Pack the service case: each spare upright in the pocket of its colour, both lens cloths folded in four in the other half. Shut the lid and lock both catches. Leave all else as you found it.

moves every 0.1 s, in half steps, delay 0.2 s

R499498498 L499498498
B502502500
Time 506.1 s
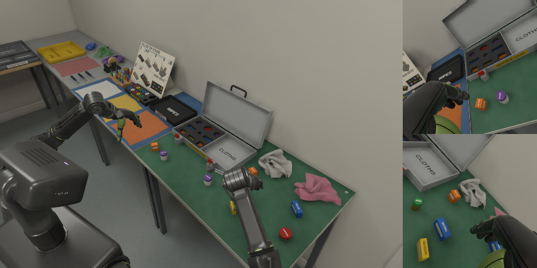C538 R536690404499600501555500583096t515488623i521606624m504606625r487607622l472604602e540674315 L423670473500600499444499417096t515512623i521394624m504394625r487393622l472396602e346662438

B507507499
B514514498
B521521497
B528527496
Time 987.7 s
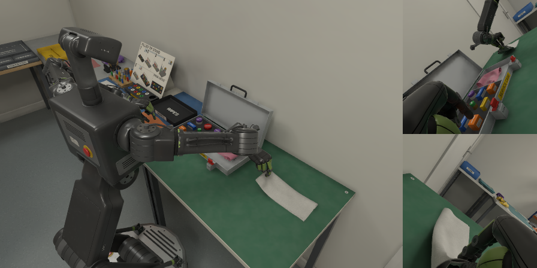C538 R568714455525593472561462430000t513539626i523550625m507552627r490543556l478541551e535640419 L431700540548587487416550521019t515477624i515430626m507456574r490460566l479461560e329626540

R479498520
R487498514e495496518
R493500506e496494516
hold
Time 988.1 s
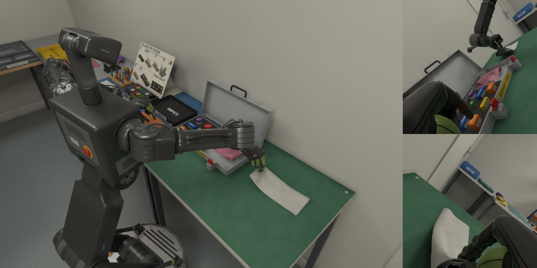C538 R562713461525593472561462430000t513539626i523550625m507552627r490543556l478541551e533640426 L431700540548587487416550521019t515477624i515430626m507456574r490460566l479461560e329626540

hold
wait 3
R500498500
hold
hold
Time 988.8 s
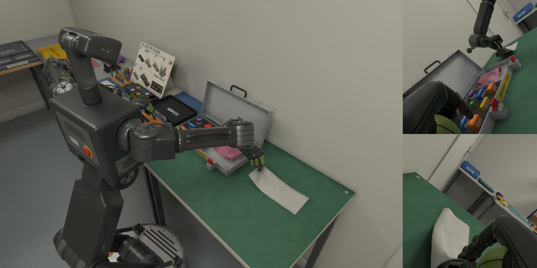C538 R562714461525593472561462430000t513539626i523550625m507552627r490543556l478541551e533639428 L431700540548587487416550521019t515477624i515430626m507456574r490460566l479461560e329626540

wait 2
R491496505
R484494511502500501500
R476494519e495492518
R472492524502500501500e492486531
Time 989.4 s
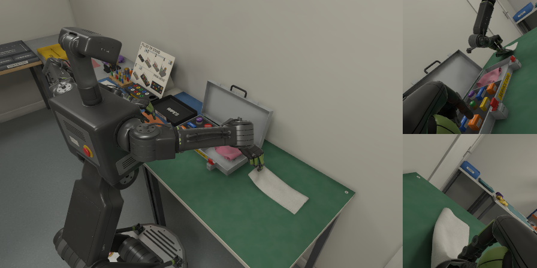C538 R561713463525593472561463430000t513539626i523550625m507552627r490543556l478541551e533639428 L431700540548587487416550521019t515477624i515430626m507456574r490460566l479461560e329626540

R468490527502500501500e492490529
R466490528503500503500e490488532
R466490528503500503500e488484532
R466490528503500503500e488488530
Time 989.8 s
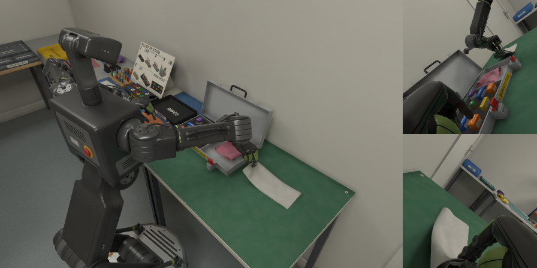C538 R555712468523594474562465430000t513539626i523550625m507552627r490543556l478541551e531637433 L431700541548587487416550521019t515477624i515430626m507456574r490460566l479461560e329626540

R469492529503500503500e487494528
R469494529503500503500e486492531
R467492530e483490536
R467492530e481494536
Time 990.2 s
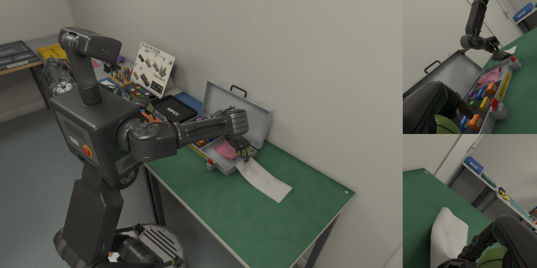C538 R547711475521595476563468429000t513539626i523550625m507552627r490543556l478541551e529634439 L431700541548587487416550521019t515477624i515430626m507456574r490460566l479461560e329626540

R469494529
R469494531
R469496531e482516524
R469496531e479516529
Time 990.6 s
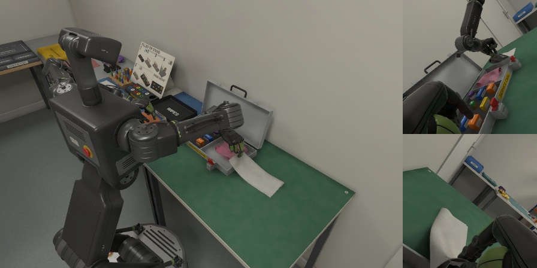C538 R540709482521595476563468429000t513539626i523550625m507552627r490543556l478541551e525633446 L431700541548587487416550521019t515477624i515430626m507456574r490460566l479461560e329626540

R469496531502500499500
R470494533
R469494531
R469496531
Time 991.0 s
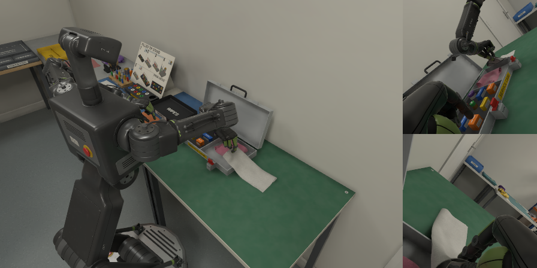C538 R533709489521595477563469429000t513539626i523550626m507552627r490543556l478541551e521635452 L431700541548587487416550521019t515477624i515430626m507456574r490460566l479461560e329626540

R469496531
R469496531
R469494531503500503500
R469494531505500505500
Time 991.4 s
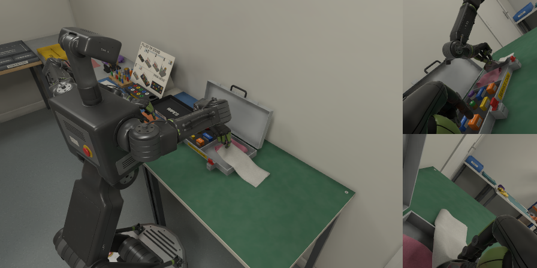C538 R527708497521595477563469429000t513539626i523550626m507552627r490543556l478541551e515636459 L431700541548587487416550521019t515477624i515430626m507456574r490460566l479461560e329626540

R471494531507500504500
R471496531508500506500
R471494531508500506500
R471494531508500506500
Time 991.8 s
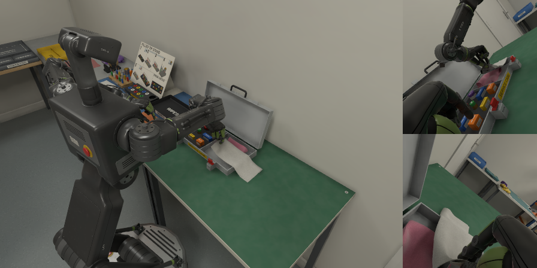C538 R520707504518596480564473428000t513539626i523550626m507552627r490543556l478541551e510637464 L431700541548587487416550521019t515477624i515430626m507456574r490460566l479461560e329626540

R471494531508500506500
R473494530508500506500
R474494528508500506500
R479496522505500505500e479510514
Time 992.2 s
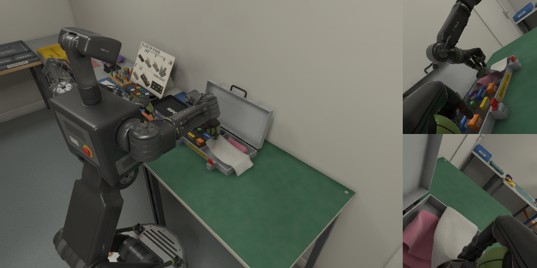C538 R513707511513598485565480426000t513539626i523550626m507552627r490543556l478541551e505637467 L431700541548587487416550521019t515477624i515430626m507456574r490460566l479461560e329626540

R483496515505500503500e486514508
R488498510505500503500e491512505
Re493504506
hold
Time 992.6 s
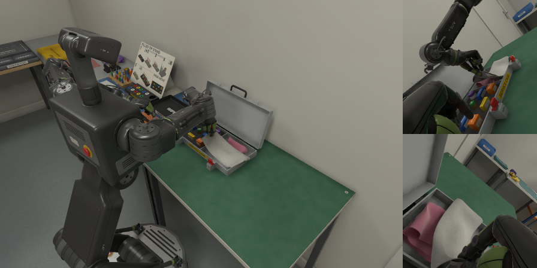C538 R509706516510599489565485426000t513539626i523550626m507552627r490543556l478541551e502639470 L431700541548587487416550521019t515477624i515430626m507456574r490460566l479461560e329626540

hold
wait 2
R498496499
R496498501502500501500
R493498506503500503500
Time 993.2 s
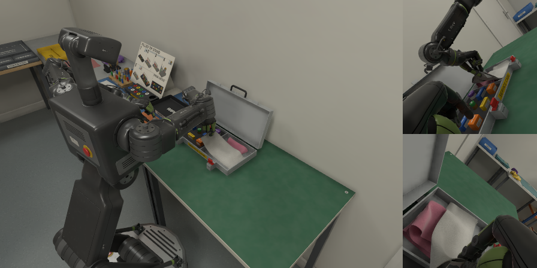C538 R509706517509599490565486426000t513539626i523550626m507552627r490543556l478541551e501639470 L431700541548587487416550521019t515477624i515430626m507456574r490460566l479461560e329626540

R493498506504500505500
R491498507505500505500
R491498507505500505500
R491498507505500505500
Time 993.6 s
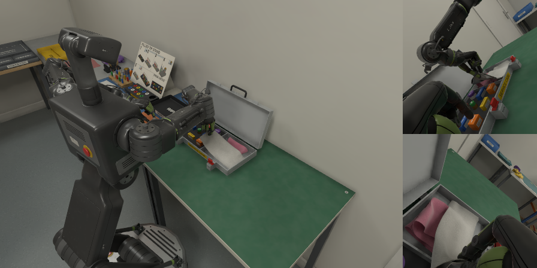C538 R507706519507599492566489425000t513539626i523550626m507552627r490543556l478541551e501639470 L431700541548587487416550521019t515477624i515430626m507456574r490460566l479461560e329626540

R493498506
R495498504503500503500
R496498501
hold
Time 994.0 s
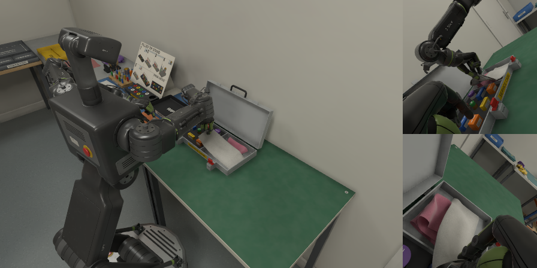C538 R505706521504600495566493425000t513539626i523550626m507552627r490543556l478541551e500639471 L431700541548587487416550521019t515477624i515430626m507456574r490460566l479461560e329626540

hold
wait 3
R502498493502500501500
R506496490505500503500
R511494487507500504500e523486487
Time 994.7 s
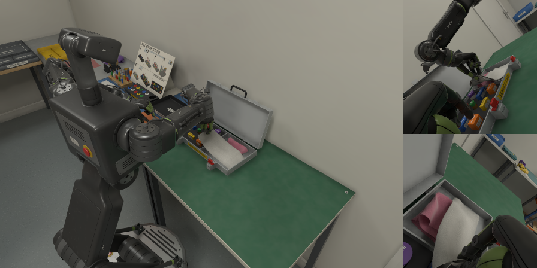C538 R505706521503600496566495425000t513539626i523550626m507553627r490543556l478541551e500639471 L431700541548587487416550521019t515477624i515430626m507456574r490460566l479461560e329626540

R512494484508500506500e527484484
R516494481508500506500e531486477
R514492482508500508500
R514492482507500509500
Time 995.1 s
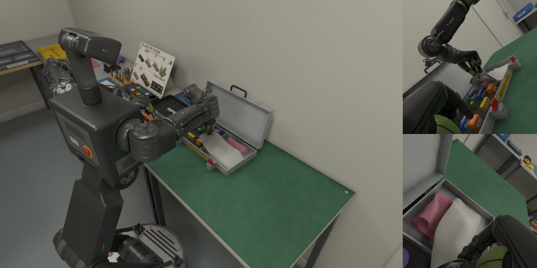C538 R507706519500600501566500425000t513539626i523550626m507553627r490543556l478541551e505636468 L431700541548587487416550521019t515477624i515430626m507456574r490460566l479461560e329626540

R514494482508500508500
R516494481508500508500
R516494481508500508500
R514494482508500506500
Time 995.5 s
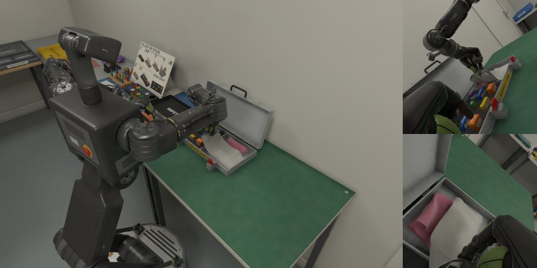C538 R510705516494600507566509425000t513539626i523550626m507553627r490543556l478541551e512634462 L431700541548587487416550521019t515477624i515430626m507456574r490460566l479461560e329626540

R516494481508500506500
R516494481508500508500
R517496481508500508500
R517498479508500506500
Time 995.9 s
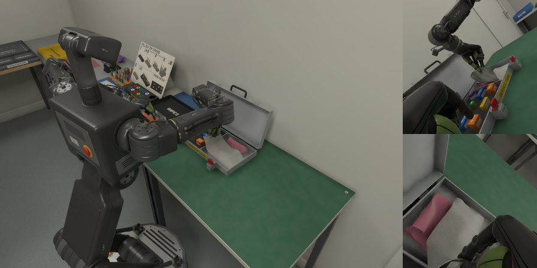C538 R513704513489599512565516426000t513539626i523550626m507553627r490543556l478541551e518633455 L431700541548587487416550521019t515477624i515430626m507456574r490460566l479461560e329626540

R517500479508500506500
R517500479508500508500
R517500481508500508500
R519500478508500508500
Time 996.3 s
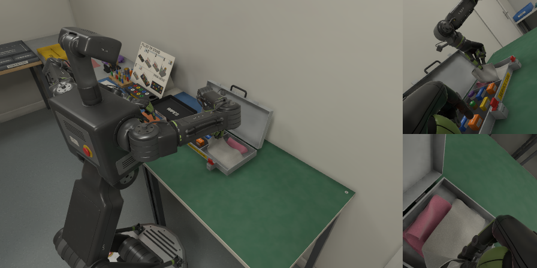C538 R516704510484597518564524427000t513539626i523550626m507553627r490543556l478541551e524633448 L431700541548587487416550521019t515477624i515430626m507456574r490460566l479461560e329626540

R517500479508500508500
R517502479508500506500
R517504479508500506500
R519504478508500506500
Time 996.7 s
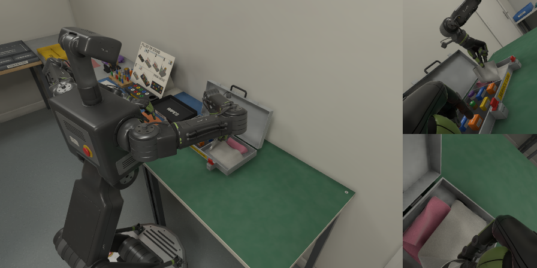C538 R520704506479595524563532429000t513539626i523550626m507553627r490543556l478541551e528633440 L431700541548587487416550521019t515477624i515430626m507456574r490460566l479461560e329626540

R521506478506500507500
R519508478505500505500
R519510478505500505500
R519512478
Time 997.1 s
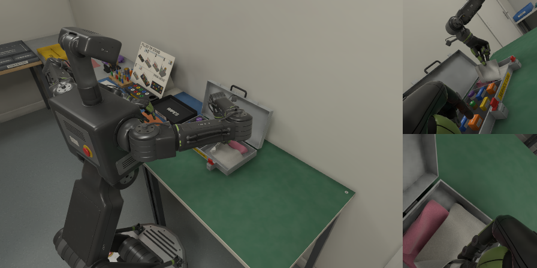C538 R524705502475592529561538431000t513539625i523550626m507553627r490543556l478541551e532634433 L431700541548587487416550521019t515477624i515430626m507456574r490460566l479461560e329626540

R520512476503500503500e507518471
R518512476505500503500e507516471
R519512478505500503500
R517510481503500503500
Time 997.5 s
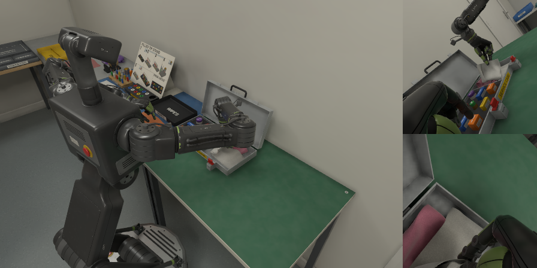C538 R528708498472591532560542432000t513539625i523550626m507553627r490543556l478541551e534636427 L431700541548587487416550521019t515477624i515430626m507456574r490460566l479461560e329626540

R516510481503500503500
R511508487
R506504490
hold
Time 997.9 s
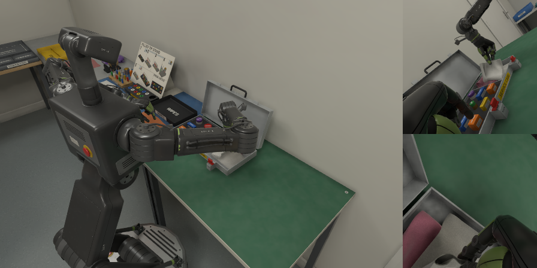C538 R532711494470589534559545433000t513539625i523550626m507553627r490543556l478541551e535637421 L431700540548587487416550521019t515477624i515430626m507456574r490460566l479461560e329626540

R501498496
R501498498
hold
hold
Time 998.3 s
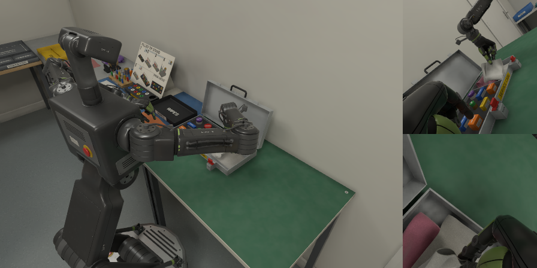C538 R532711494470589534559545433000t513539625i523550626m507553627r490543556l478541551e535638420 L431700541548587487416550521019t515477624i515430626m507456574r490460566l479461560e329626540

hold
R499498498502500501500
R501502496
R504504493
R506506492502500501500
R506506490
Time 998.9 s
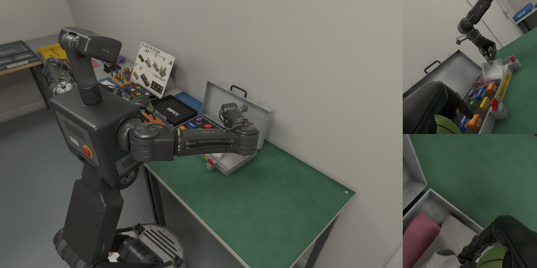C538 R533712494470589535559546434000t513539625i523550626m507553627r490543556l478541551e535638420 L431700541548587487416550521019t515477624i515430626m507456574r490460566l479461560e329626540

R506506490503500503500
R506506490
R506506492502500501500
R504506493502500501500
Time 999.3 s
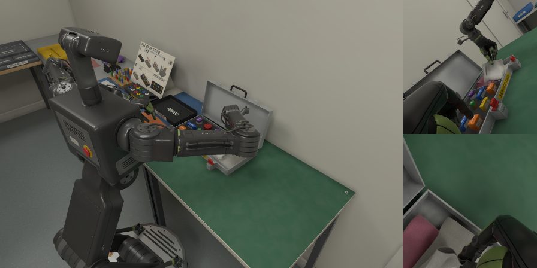C538 R534713492469588536558548434000t513539625i523550626m507553627r490543556l478541551e535639418 L431700540548587487416550521019t515477624i515430626m507456574r490460566l479461560e329626540

R506506492
R506506492502500501500
R506506492
R504506491501500502500
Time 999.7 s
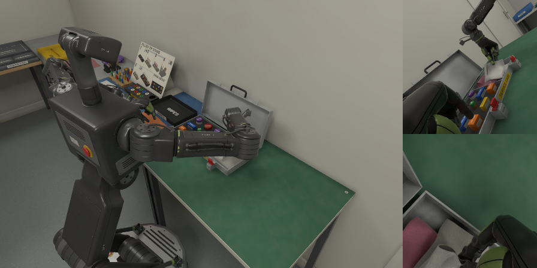C538 R535715491468587537558549435000t513539625i523550626m507553627r490543556l478541551e535639416 L431700540548587487416550521019t515477624i515430626m507456574r490460566l479461560e329626540

R504508491
R504508493
R505506495
R505506495
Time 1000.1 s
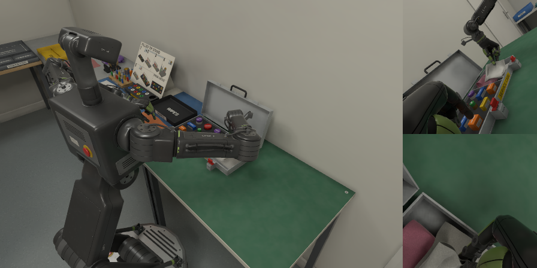C538 R536717490467586538557550435000t513539625i523550626m507553627r490543556l478541551e536640414 L431700540548587487416550521019t515477624i515430626m507456574r490460566l479461560e329626540

R504504493
R503502495
hold
hold
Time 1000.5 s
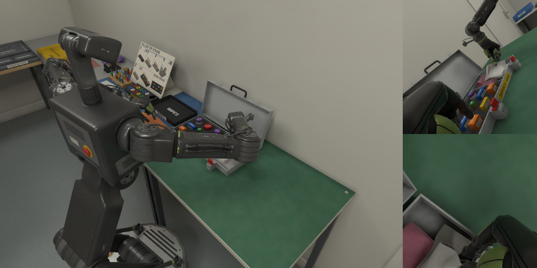C538 R538718489467586538557550435000t513539625i523550626m507553627r490543556l478541551e536641414 L431700540548587487416550521019t515477624i515430626m507456574r490460566l479461560e329626540

R499496498
R501494496t505528488i497489495m498488492r500500501l500500501
R501490496t503507495i500503499m499502496r500498506l501498503
R501490496t502489498i501514500m499514499r500498505l501498505
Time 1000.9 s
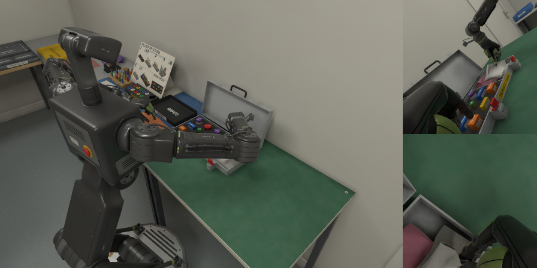C538 R538719489467586538557550435000t513539625i523550626m507553627r490543556l478541551e536641414 L431700540548587487416550521019t515477624i515430626m507456574r490460566l479461560e329626540

R501488496t502485499i499512499m499514499r500499507l501498507
R503488495t501483501i499515500m499512501
R503488495t500492501i500508500m499504500r500500504l500500503
R502490493t500498500i500504500
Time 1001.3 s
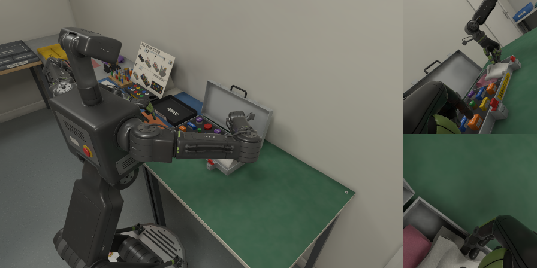C538 R538717488467586538557550435021t515529624i524563625m507567625r490540563l479539558e536640413 L431700540548587487416550521019t515477624i515430626m507456574r490460566l479461560e329626540

R502490493t500501500
R504490493
R504490493
R504490493
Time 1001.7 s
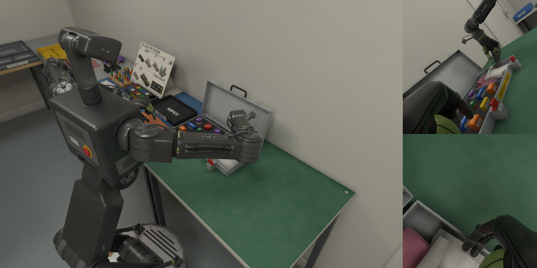C538 R539715487467586538557550435029t515525624i523569625m506569625r490540566l479539559e536639412 L431700540548587487416550521019t515477624i515430626m507456574r490460566l479461560e329626540

R502490493
R502490493
R505492495
R503492495
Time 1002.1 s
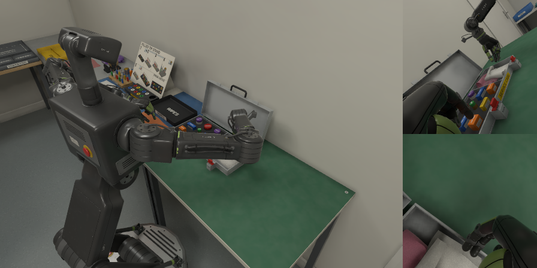C538 R540713486467586538557550435029t515525624i523569625m506569625r490540566l479539559e536638410 L431700540548587487416550521019t515477624i515430626m507456574r490460566l479461560e329626540

R501494496
R501494496
hold
hold
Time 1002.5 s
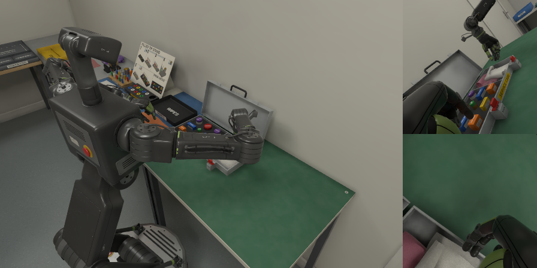C538 R541712485467586538557550435029t515525624i523569625m506569625r490540566l479539559e536638409 L431700540548587487416550521019t515477624i515430626m507456574r490460566l479461560e329626540

hold
R498490501499496496500
R495478505496490493500
R494466508493484490500
R492460510490478488500
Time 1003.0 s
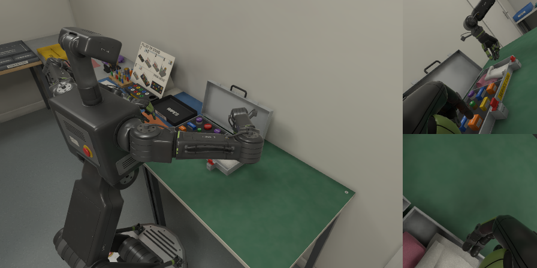C538 R541710485467587537559549436029t515525624i523569625m506569625r490541566l479539559e536637409 L431700540548587487416550521019t515477624i515430626m507456574r490460566l479461560e329626540

R493456512490476486500
R491452513490476486500
R491452511490476486500
R491452511490474486500
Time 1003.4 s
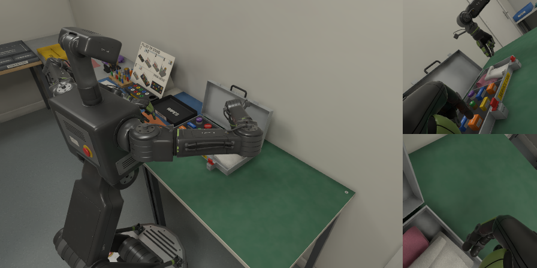C538 R539702488471592525573539444029t515525624i523569625m506569625r490540566l479539559e537633413 L431700540548587487416550521019t515477624i515430626m507456574r490460566l479461560e329626540

R491452513490474486500
R491452513489474484500
R490454515490474486500
R493456519492476486500
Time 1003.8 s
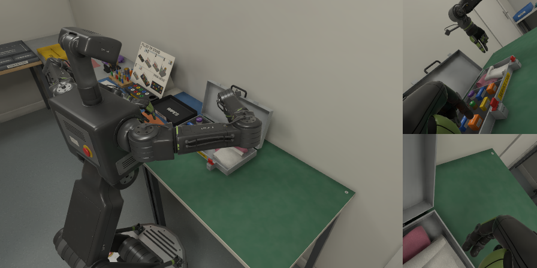C538 R538692490477596514586526457029t515525624i523569625m506569625r490540566l479539559e536628418 L431700540548587487416550521019t515477624i515430626m507456574r490460566l479461560e329626540

R492458525495476483500
R492460529499476482500e492472525
R491462534501476481500
R494462537502476479500
